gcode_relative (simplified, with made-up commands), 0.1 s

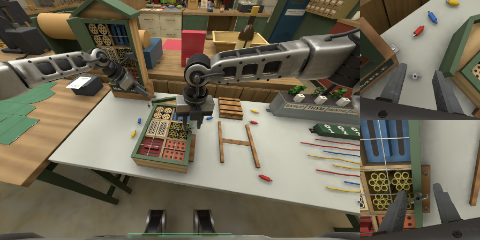R 396 -44 97, 0 0 -100, 4 -100 0, 40. L 601 174 103, 27 -51 -81, -88 -47 0, 40. Base. Head 0 49. Camera 118 0 443, 66 0 -75, 0 -100 0

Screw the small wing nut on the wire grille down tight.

T1 G91 G1 X0.5 Y-8.9 Z0.8 A0.0 B0.0 C1.5 S39.9
